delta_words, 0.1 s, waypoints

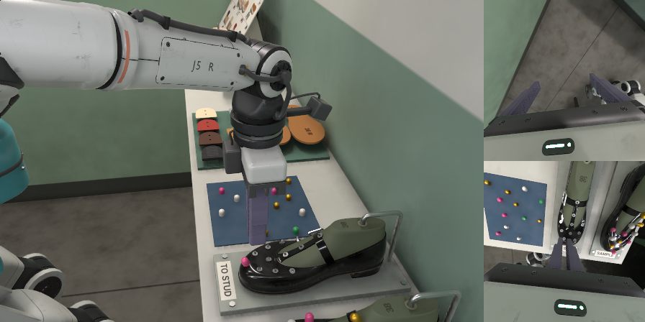R 21 428 459, 1 100 0, 16 0 -99, 10. L -621 383 1286, 0 100 0, 77 0 -64, 128. Camera 522, 0 55 84, 100 0 0

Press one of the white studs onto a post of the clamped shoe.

R down 4 tipright 1 close 10 L up 1
